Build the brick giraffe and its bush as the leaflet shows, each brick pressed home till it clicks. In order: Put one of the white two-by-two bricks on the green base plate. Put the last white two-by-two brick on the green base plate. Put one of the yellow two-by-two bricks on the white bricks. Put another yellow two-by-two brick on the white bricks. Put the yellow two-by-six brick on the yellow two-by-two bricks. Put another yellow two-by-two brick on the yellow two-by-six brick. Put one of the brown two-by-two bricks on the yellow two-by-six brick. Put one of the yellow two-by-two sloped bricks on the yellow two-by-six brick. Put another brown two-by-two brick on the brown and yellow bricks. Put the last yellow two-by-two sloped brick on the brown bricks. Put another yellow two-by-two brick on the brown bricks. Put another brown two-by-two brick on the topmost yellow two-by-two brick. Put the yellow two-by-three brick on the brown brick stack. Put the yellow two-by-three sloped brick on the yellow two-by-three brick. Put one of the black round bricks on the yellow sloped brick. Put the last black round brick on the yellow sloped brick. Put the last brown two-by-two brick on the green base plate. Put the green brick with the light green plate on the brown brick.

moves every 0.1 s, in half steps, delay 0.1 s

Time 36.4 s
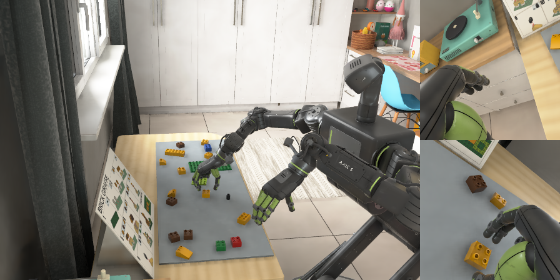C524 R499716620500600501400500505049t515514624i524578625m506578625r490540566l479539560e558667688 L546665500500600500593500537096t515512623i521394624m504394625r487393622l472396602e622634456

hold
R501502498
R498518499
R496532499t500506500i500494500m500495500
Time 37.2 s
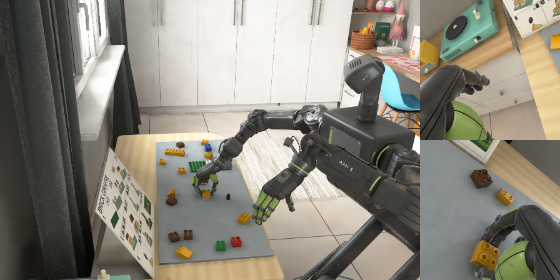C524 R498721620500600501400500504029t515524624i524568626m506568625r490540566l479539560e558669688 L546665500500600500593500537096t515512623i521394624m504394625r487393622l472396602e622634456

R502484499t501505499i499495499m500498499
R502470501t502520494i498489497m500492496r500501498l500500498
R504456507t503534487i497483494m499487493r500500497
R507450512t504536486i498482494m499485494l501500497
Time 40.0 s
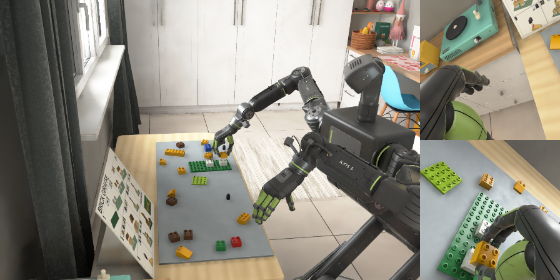C524 R519711688502600498401502487026t515525624i524566625m506566625r490543556l478542551e607625708 L546665500500600500593500537096t515512623i521394624m504394625r487393622l472396602e622634456

R501500498
hold
hold
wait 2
R499498496
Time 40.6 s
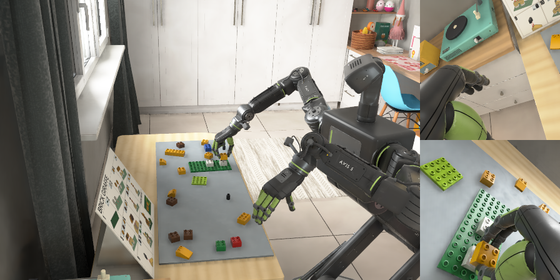C524 R519712688502600498401502487026t515525624i524566625m506566625r490543556l478542551e606626709 L546665500500600500593500537096t515512623i521394624m504394625r487393622l472396602e622634456

hold
hold
hold
R501504498
R502508499501500502500
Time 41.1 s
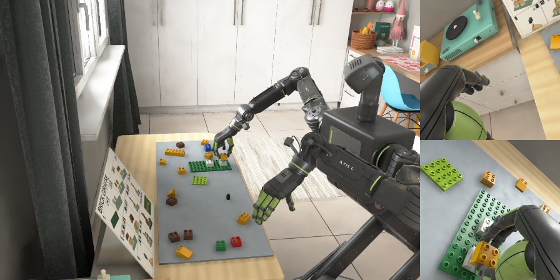C524 R519712688502600498401502487026t515525624i524566625m506566625r490543556l478542551e605626709 L546665500500600500593500537096t515512623i521394624m504394625r487393622l472396602e622634456

R502508501
R502506501
R502502499
hold
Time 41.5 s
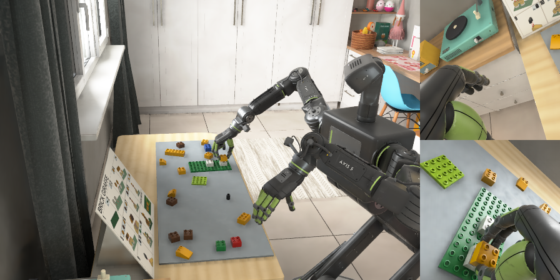C524 R519714688501600499401501487026t515525624i524566625m506566625r490543556l478542551e605626709 L546665500500600500593500537096t515512623i521394624m504394625r487393622l472396602e622634456

R502498501
R499498502
R498498499
R495498494
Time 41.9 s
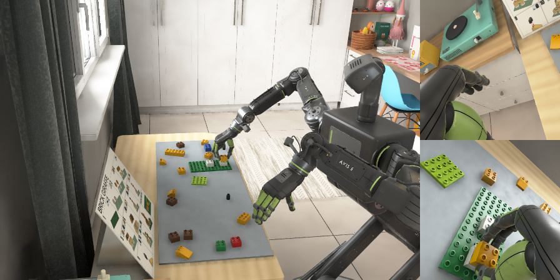C524 R519714688501600499401501487026t515525624i524565625m506566625r490543556l478542551e605626709 L546665500500600500593500537096t515512623i521394624m504394625r487393622l472396602e622634456

R500498494
R506500495
hold
R502502501
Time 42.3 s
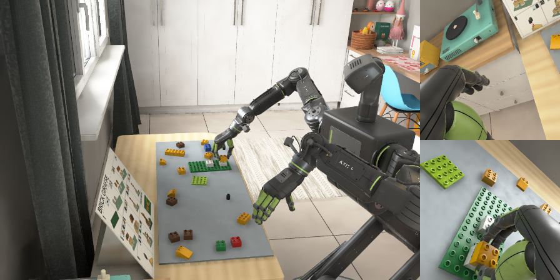C524 R519714687501600499401501487026t515525624i524566625m506566625r490543556l478542551e605626709 L546665500500600500593500537096t515512623i521394624m504394625r487393622l472396602e622634456

R499512502
R500520500
R502520501t504528490m500489496
Rt504530490i497485495m500488496
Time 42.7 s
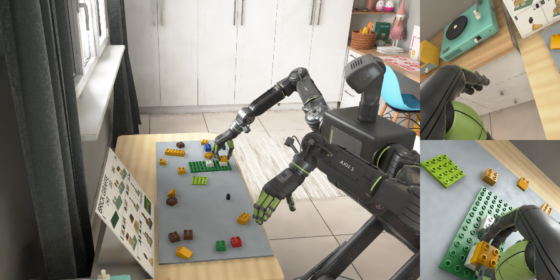C524 R519715687500600499401500487026t515525624i524565625m506566624r490543556l478542551e604627709 L547665500500600500593500537096t515512623i521394624m504394625r487393622l472396602e622634456

Rt504531489
Rt504532489i497484495m500487496
Rt503524492i498488496m500490496
R500506500t501508498i500496499m500496499
R501498498t500499500i500501500m499501500
R501494498t500497500i500503500m499503500
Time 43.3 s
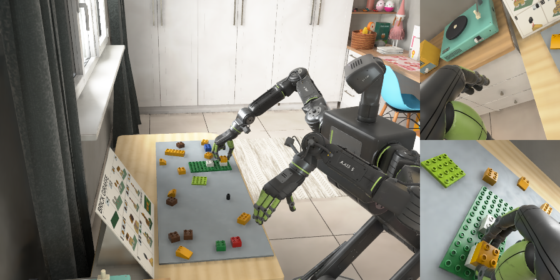C524 R519715687501600499401501487028t515524624i524566625m506567625r490543556l478542551e604627709 L546665500500600500593500537096t515512623i521394624m504394625r487393622l472396602e622634456

R501490498t500499500i500501500m500501500
R501478498t500498500i500502500m500502500
R501468496t500492500i500510500m500509500r500499502l500499501
R501466496m500510500r501497503l500500503
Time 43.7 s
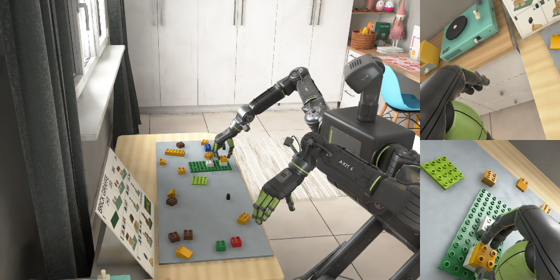C524 R519712687501600499401501487035t514520624i524570625m506571625r490543556l478542551e606625708 L546665500500600500593500537096t515512623i521394624m504394625r487393622l472396602e622634456

R501470498i500508500r500498506l500499504
R501474498t501498500r500499504l501497504e513498500
R501478498r500500503l501498505e510502501
Ri500501500m500501501r500500502
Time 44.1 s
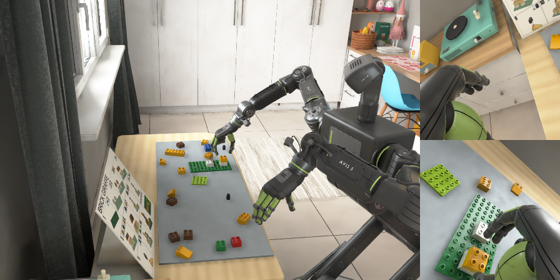C524 R519706687501600499401501487049t515514624i524578625m506578625r490540561l478539556e608625708 L546665500500600500593500537096t515512623i521394624m504394625r487393622l472396602e622634456

R501494498r500500502
R501498498r500500502l501500502
Rr500500502
Rr500500502
Rr500500502 B500494495
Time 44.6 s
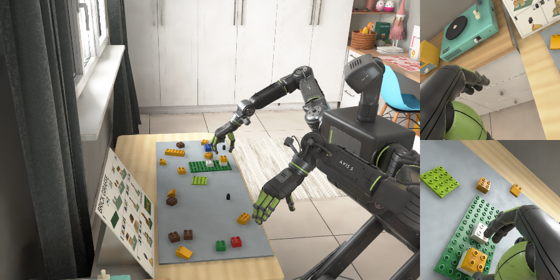C524 R519706687501600499401501487049t515514624i524579625m506579626r490540565l479539560e608624708 L546665500500600500593500537096t515512623i521394624m504394625r487393622l472396602e622634456

B500484485
B500473475
B499463466
B499454458
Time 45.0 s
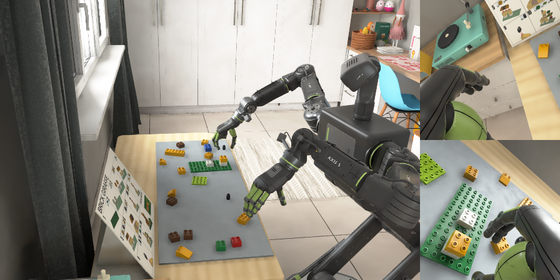C524 R523705704501600499400501494049t515514624i524579625m506579626r490540566l479539560e613625720 L537665516500600501595500530096t515512623i521394624m504394625r487393622l472396602e610634468

B499447452
B498444449
B498442447
B498443447
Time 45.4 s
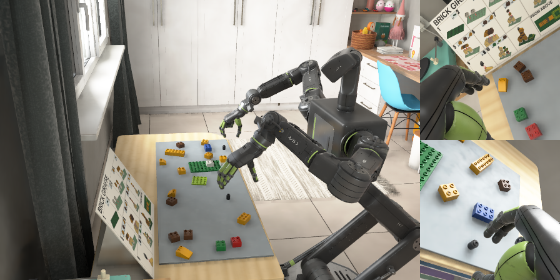C524 R535706744501600499400501509049t515514624i524579625m506579626r490540566l479539560e627624745 L520665556500600500599500516096t515512623i521394624m504394625r487393622l472396602e585634496

B498447450
B498452456
B499459463
B499468471
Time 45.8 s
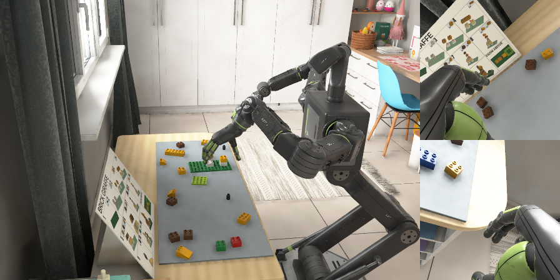C524 R551706778500600498403501523049t515514624i524579625m506579626r490540566l479539560e642624766 L511665593500600500600500502096t515512623i521394624m504394625r487393622l472396602e567634525

B500479480
B500491491
B502494494
B506487487
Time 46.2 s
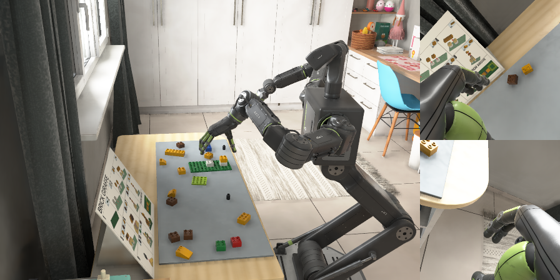C524 R557705786500600499404501527049t515514624i524579625m506579626r490540566l479539560e648624771 L509665603500600500600500498096t515512623i521394624m504394625r487393622l472396602e563635533

B511475474
B514463463
B517453455
B520447449
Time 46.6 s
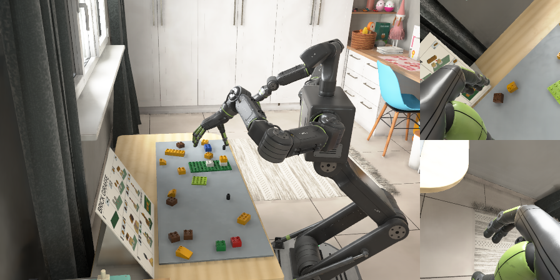C524 R564705804500600499406501535049t515514624i524579625m506579626r490540566l479539560e652625779 L502665625500600500599500490096t515512623i521394624m504394625r487393622l472396602e551634548

B521444445
B521443444
B520444445
B518449450
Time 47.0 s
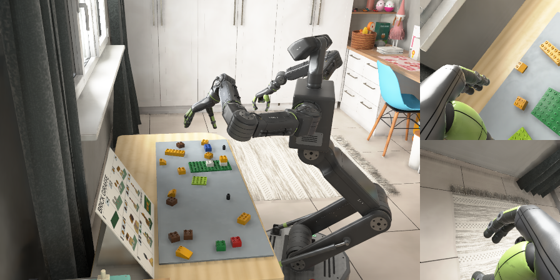C524 R587706841500600499414501551049t515514624i524579625m506579626r490540566l479539560e670624802 L492665678500600500596500471096t515512623i521394624m504394625r487393622l472396602e525634596

B516456456
B513465465
B510475476
B505488488
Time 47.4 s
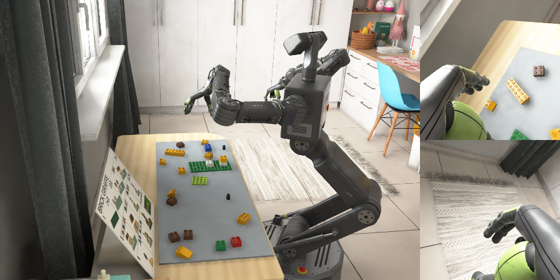C524 R603706861500600498420501560049t515514624i524579625m506579626r490540566l479539560e682624812 L491665709500600500592500461096t515512623i521394624m504394625r487393622l472396602e515634623

hold
hold
hold
hold
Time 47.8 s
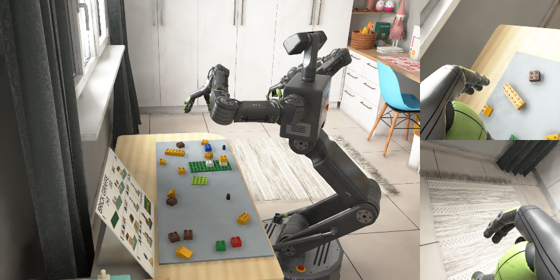C524 R604705861500600499421501561049t515514624i524579625m506579626r490540566l479539560e683624813 L491665708500600500592500461096t515512623i521394624m504394625r487393622l472396602e515635624

hold
hold
hold
hold
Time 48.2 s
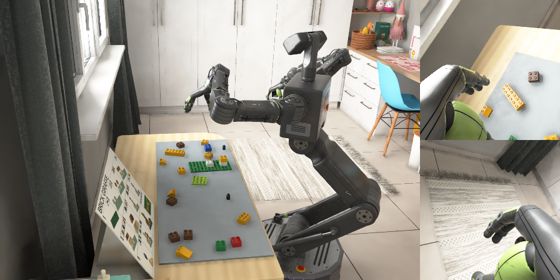C524 R604706862500600498421501561049t515514624i524579625m506579626r490540566l479539560e683625813 L491665710500600500592500460096t515512623i521394624m504394625r487393622l472396602e514634625

hold
Lr500503501
Li501500500m501500500r500525500l501510505
Li502500500m502500500r501555484l504540505
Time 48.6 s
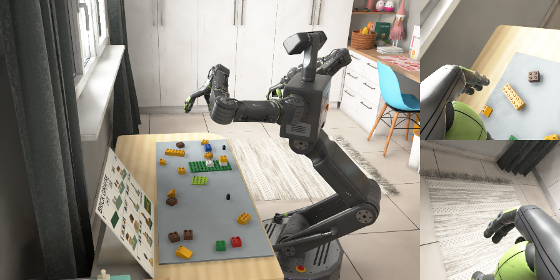C524 R604706861500600499421501561049t515514624i524579625m506579626r490540566l479539560e683624813 L491665710500600500592500460096t515512623i521394624m504394625r487400623l472397603e514634625

Lr502559458l507562484
Li502500500r502539446l506553457
Ll503526456
Ll500503472
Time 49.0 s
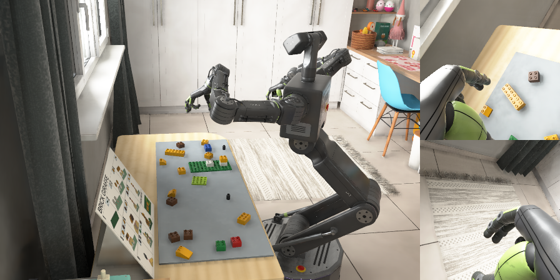C524 R604706861500600499421501561049t515514624i524579625m506579626r490540566l479539560e683624813 L491665710500600500592500460096t515512623i524395624m506394625r490460571l479463570e514634625

Lr501500496l500500493
L499498502t500494501i500509501m500507500l501499496
L503492518500498500500t500488501i500515501m500512500r500500499
L508492538t500487501i500514500m500512500
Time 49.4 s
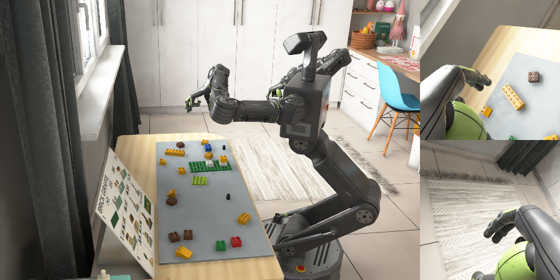C524 R604706861500600499421501561049t515514624i524579625m506579626r490540566l479539560e683624813 L492664711500600500592500461090t515506624i524404626m506400625r490460567l479461561e514634627

L511518562500496500500t500487500i500511500m500512500l500500499
L513550577500492500500t500488500i500512500m500512500
L514572579500492500500t500487500i500506500m500512500
L513580570502492501500t500494500i500505500m500506500e484524576
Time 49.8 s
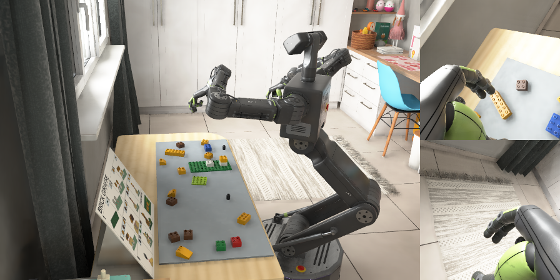C524 R604706861500600499421501561049t515514624i524579625m506579626r490540566l479539560e683624813 L494673727500600500594499465059t515491624i524418625m506415625r490460566l479461560e509636643

L513584562502492501500t500496500i500503500m500505500
L512588558502492501500t500501500i500501500m500501500
L513592556501494502500t500490499i499506500m500506499r500500499l500500499
L511594549499494502500t500499500i500501500m501501500r501500500l501500500
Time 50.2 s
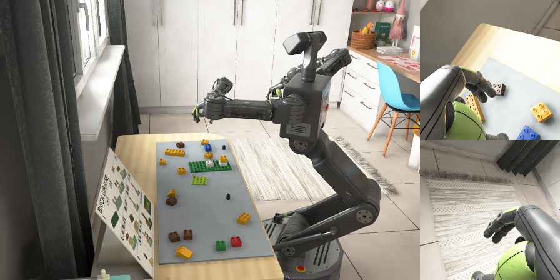C524 R604706861500600499421501561049t515514624i524579625m506579626r490540566l479539560e683625813 L497693741500600500596500471051t515486624i524420625m506420625r490460566l479461560e507645657

L508594542500492500500t501488499i500507499m500506499r500500499l500500499e503550553
R501498498 L507592533502492501500t500503500i500499500m500499500r500500501l500500501e506548543
L506574521i500498500e507538533
L503552509
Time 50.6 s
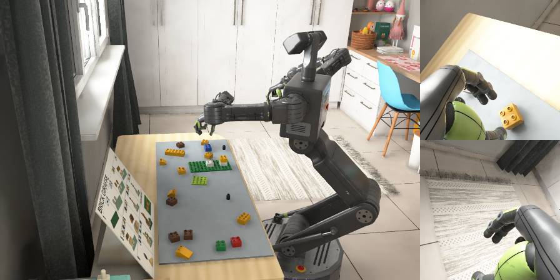C524 R604706862500600499421501561049t515514624i524579625m506579626r490540566l479539560e683624813 L498712748500600500597500475045t515483624i523423625m506422625r490460566l478461560e508655667

L501524502
Ll501500499
hold
hold
hold
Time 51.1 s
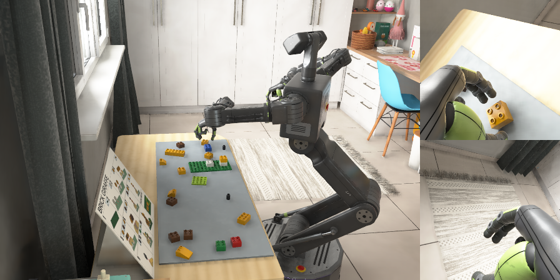C524 R604706861500600499421501561049t515514624i524579625m506579626r490540566l479539560e683624813 L498715749500600500597500475049t515485624i524421625m506421625r490460566l479461559e508657668

hold
L497498497
hold
hold
L499500498
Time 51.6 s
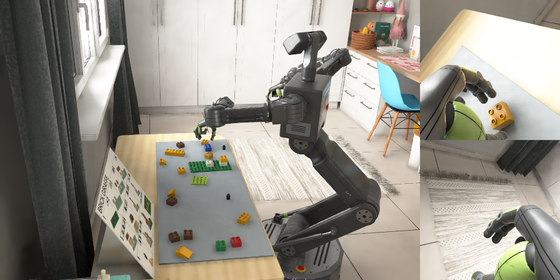C524 R604706861500600499421501561049t515514624i524579625m506579626r490540566l479539560e683624813 L498715749500600500597500475049t515485624i524421625m506421625r490460566l479461559e508657667

L497516497
L495532496t500494500i500506500m500505500
L496526499t500488500i500512500m500511500
L498510499t500488500i500512500m500511500
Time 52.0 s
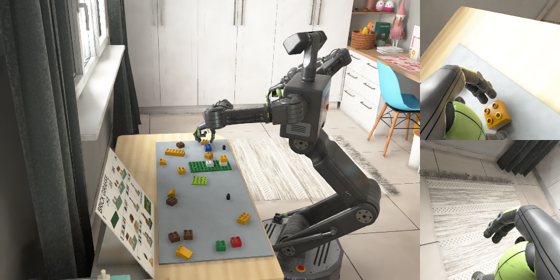C524 R604706861500600499421501561049t515514624i524579625m506579626r490540566l479539560e683624813 L497720749500600500597500475040t515481624i524427625m506426625r490460566l479461559e508659667

Lt500490500i500505500m500510500
L501494498t500501500i500502500m500504500
L501484498t500495499i500504499m500502499r500500499
L499472496t502480494i499511497m500508496r500500497l500499498
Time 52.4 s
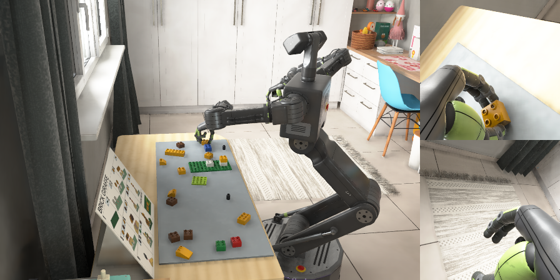C524 R604706861500600499421501561049t515514624i524579625m506579626r490540566l479539560e683624813 L497719749500600500597500475029t515477624i524432625m506432625r490460566l479461559e508659667

L499458489t503466487i498516495m500514494l500500497
L501452484t504464485i497518494m499515493r500500497e495472488
L501466488i497519493m499517493r500500497l501500498e496474493
Li498520494r500500497l501499498e499492498
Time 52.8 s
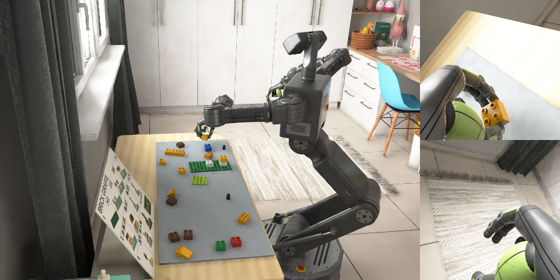C524 R604706861500600499421501561049t515514624i524579625m506579626r490540566l479539560e683624813 L497711747500600500597501475025t515473624i523433625m506433624r490460562l479461556e507654665

Lr500500497l501499498
Lt504466486r500500497l500500498
L499496496t503470488i497517494m499515494l500500498
L501484488500508500500t503473490i497516495m499514495r500499497l500500498
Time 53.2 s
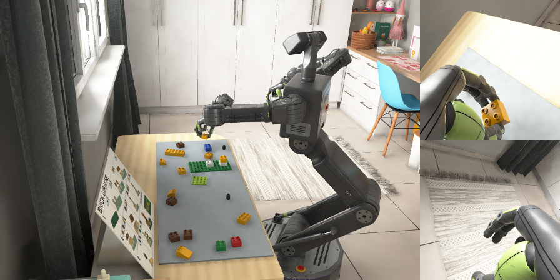C524 R604706861500600499421501561049t515514624i524579625m506579626r490540566l479539560e683624813 L497711746500600500597500475025t515473624i524433626m506433625r490460559l479460554e507654665

L502470473500516500500t503475492i497514496m500512496l500499498
L502462457501524498500t502477493m500511496
L504462445501532498500t502478493i499513496r499499499l500499499
L506466439502536501500m499510496l500499499
